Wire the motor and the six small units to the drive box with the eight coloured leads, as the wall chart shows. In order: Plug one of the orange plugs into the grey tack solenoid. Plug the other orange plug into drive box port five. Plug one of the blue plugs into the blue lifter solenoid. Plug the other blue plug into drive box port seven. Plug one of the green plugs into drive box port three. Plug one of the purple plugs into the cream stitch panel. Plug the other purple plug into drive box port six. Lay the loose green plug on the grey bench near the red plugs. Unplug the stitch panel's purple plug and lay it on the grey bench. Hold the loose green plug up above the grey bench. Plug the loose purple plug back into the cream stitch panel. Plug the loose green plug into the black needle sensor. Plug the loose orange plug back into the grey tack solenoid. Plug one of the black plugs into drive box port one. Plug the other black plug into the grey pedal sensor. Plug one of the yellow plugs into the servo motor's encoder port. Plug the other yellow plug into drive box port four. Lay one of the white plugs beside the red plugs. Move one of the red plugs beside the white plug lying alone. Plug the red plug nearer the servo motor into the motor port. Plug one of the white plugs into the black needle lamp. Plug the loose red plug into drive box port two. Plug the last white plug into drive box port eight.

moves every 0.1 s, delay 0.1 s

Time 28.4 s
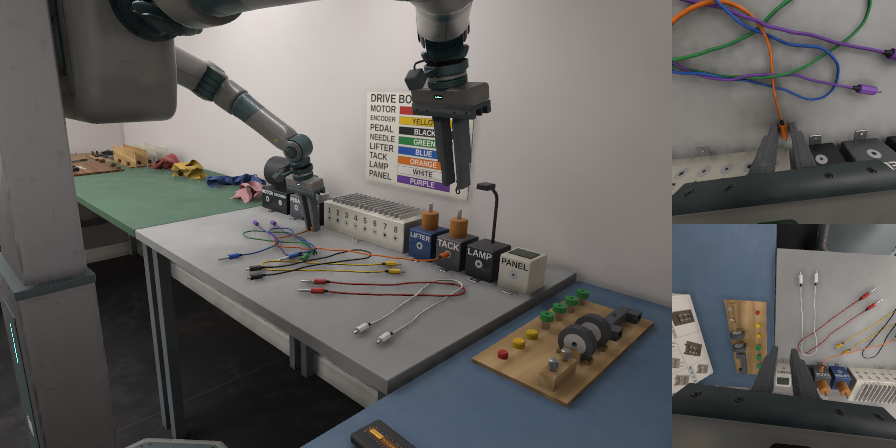C516 R553544464519597515440499580023e515467374 L482614624516598516430500572022e402500630

hold
L498500500500500499478
hold
L498500500
hold
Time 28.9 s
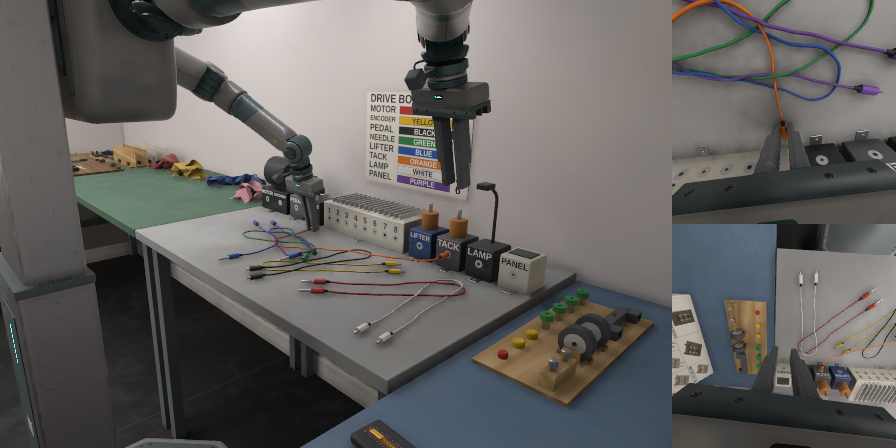C516 R553544464519597515440499580023e515467374 L482614624517597516430500572013e402500630

hold
hold
hold
hold
hold
L500489498
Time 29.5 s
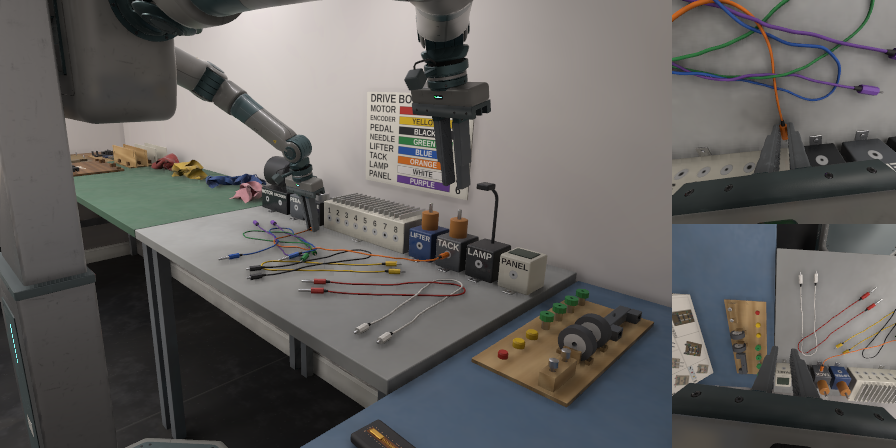C516 R553544464519597515440499580023e515467374 L482614624517597516430500572013e402500630

L502476495
L507460488e507475505
L513452479501501500500
L522456465
R499499500 L531466451501502500500
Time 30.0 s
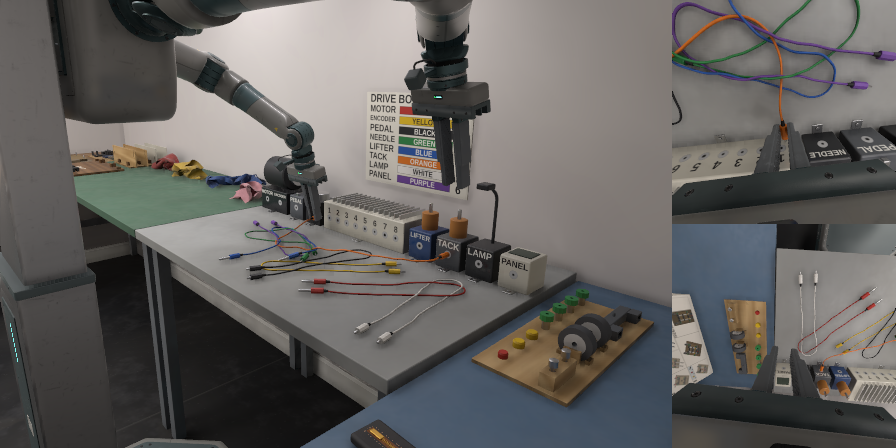C516 R553544464519597515440499580023e515467373 L485602620517597516431500572013e403494632

L538477440
L541485436500502499500
L544494437500502499500
L544503444500502499500
L538517463
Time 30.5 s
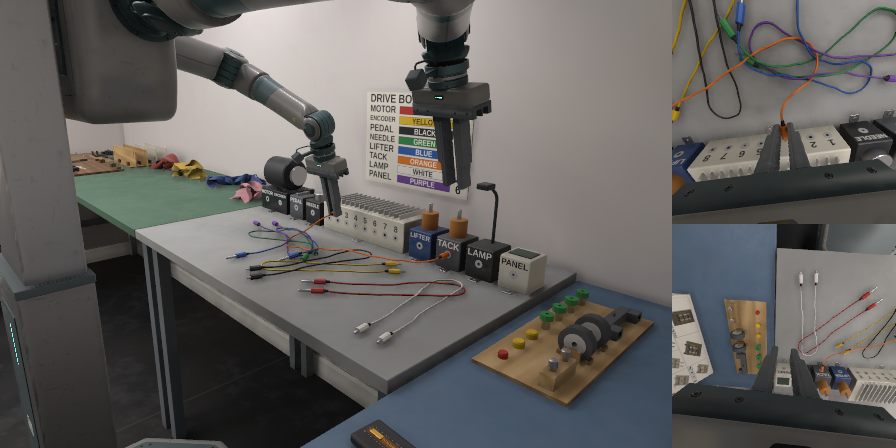C516 R554544464519597515440499580023e515467374 L501594596517597516432500574013e420491623

L529528484500501499500
L519530500
L511525506
L505515505
hold
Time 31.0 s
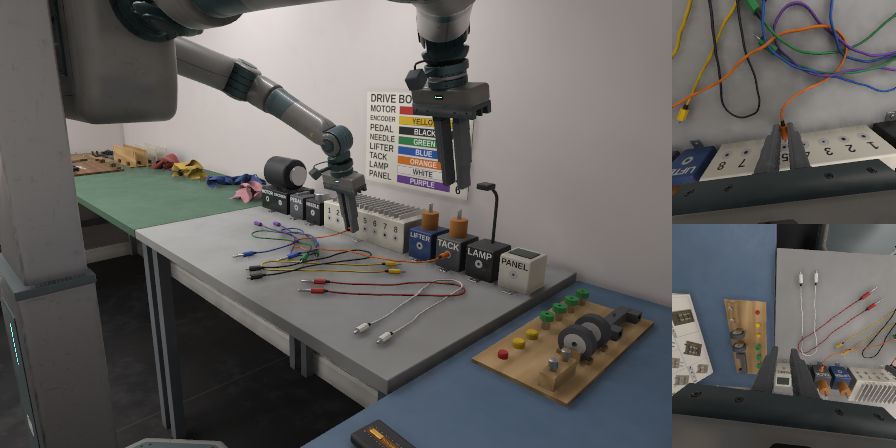C516 R553544464519597515440499580023e515468374 L512605591518597516433500574013e430499611

hold
hold
hold
hold
L500498501
L502498502
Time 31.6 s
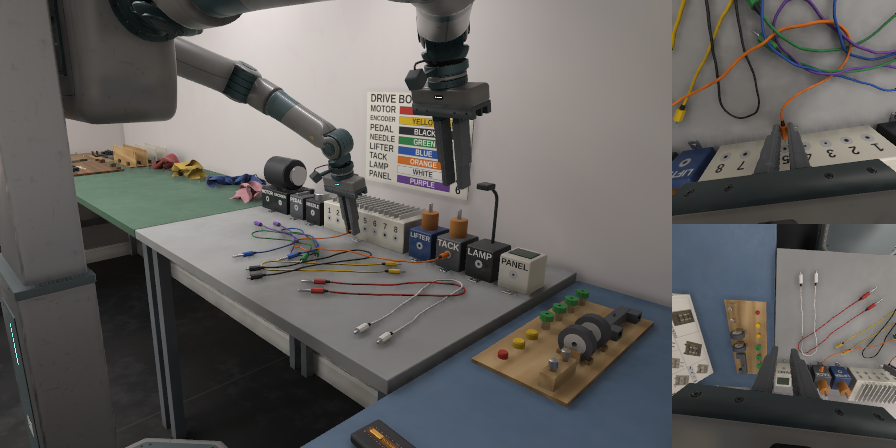C516 R553544464519597515440499580023e515468374 L512606591518597516433500575013e431500610

L504498502
L505498502
L505498502
L505498503
L505499503
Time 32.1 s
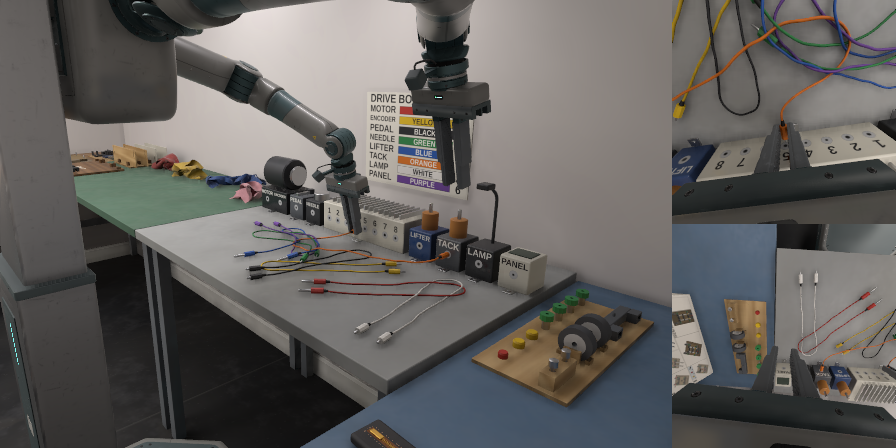C516 R553544464519597515440499580023e515468374 L514606592518597516433500575013e431500609

L504499503
L504499504
L504498504
L504498504
L504499505
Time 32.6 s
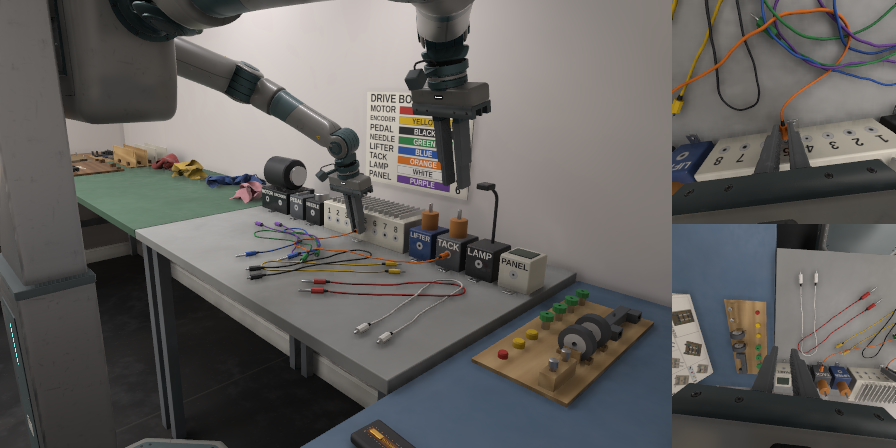C516 R553544464519597515440499580023e515467374 L516606593518597516433500575013e433501608

L505499506
L506499507
L507499508
L508499509
L508499509
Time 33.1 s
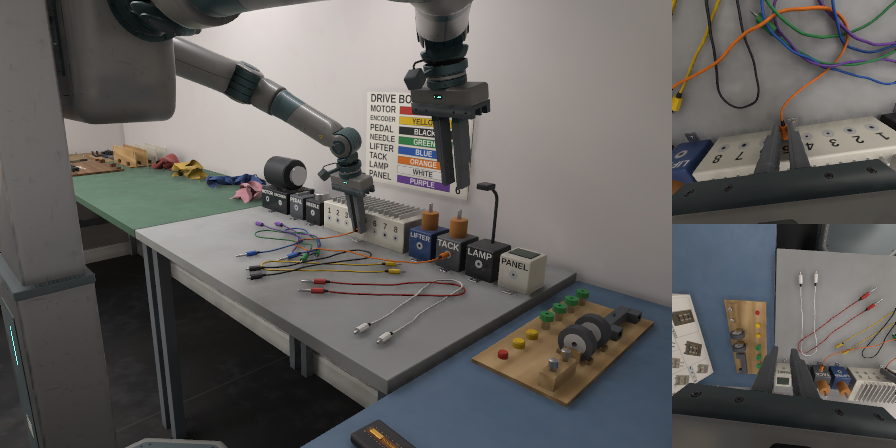C516 R553544464519597515440499580023e515468374 L517605594517597515433500575013e433501606

hold
L499499501501500499500
hold
hold
hold
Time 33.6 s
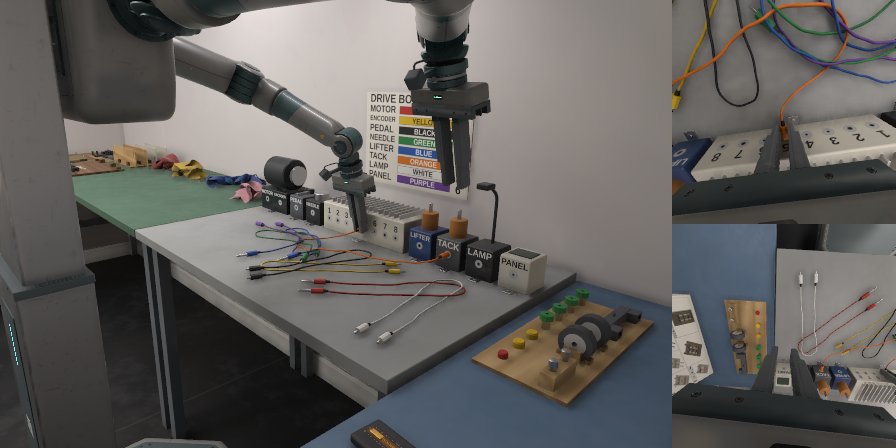C516 R553544464519597515440499580023e515468374 L518605595517597516433500575013e434501606

L500499501
hold
R495501504500503500500 L500499501500500499500
R489505512500511500500
R481511523500520500500 L499499501501500499510
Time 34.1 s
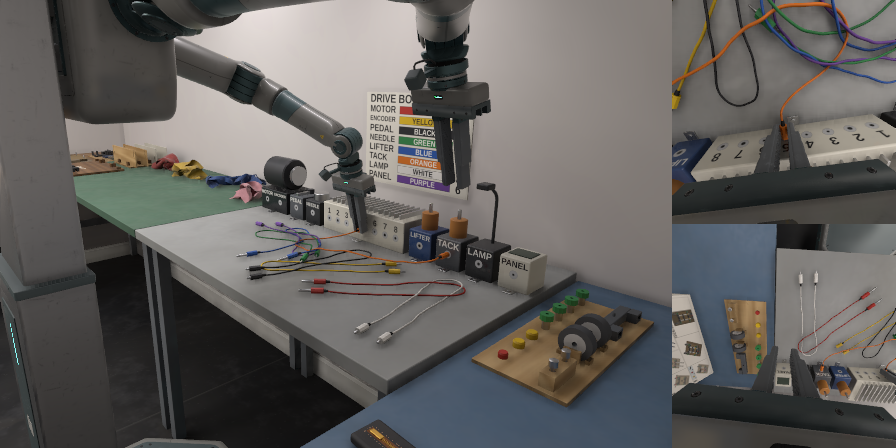C516 R553544464519597515441499580023e515468374 L518605595517597516433500575013e434501606

R472517534500530500500 L499499501501500499509
R465522543500537500500 L497496499
R460525548500542501500 L492489494
R457526551500545501500 L486481490
R455527552500547500500 L475471488
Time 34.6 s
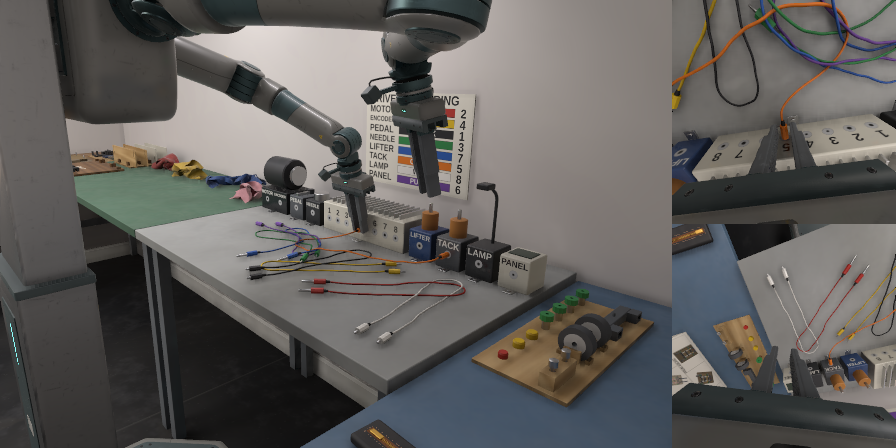C516 R543552478522597506477499597023e527477389 L518605594518597517433499574022e433500607

R454528554500549500500 L465464489
R452528556500551500500 L452461500
R451529558500552500500e513547600 L441463512499499500500
R449530559501553500500e510527599 L434467524
R450530559500553500500e507510596 L431470531499498501500
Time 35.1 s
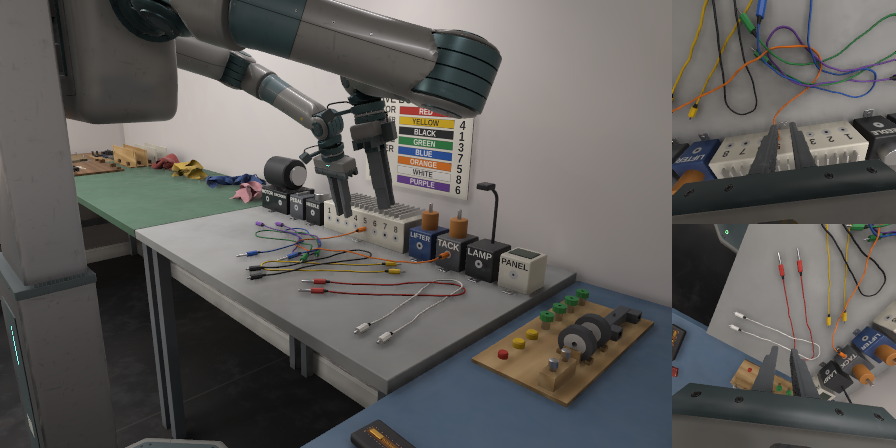C516 R524564500520598491545499589023e539499427 L503591592519597517433500574022e424490620

R450530559500553500500e500509590 L430472534
R451530558501553500500e493510583 L430472534499498501500
R451530558501553500500e485521573 L431473534
R451530558501553500500e478529565 L431473534499499501500
R451531558501553500500 L431473534499499501500
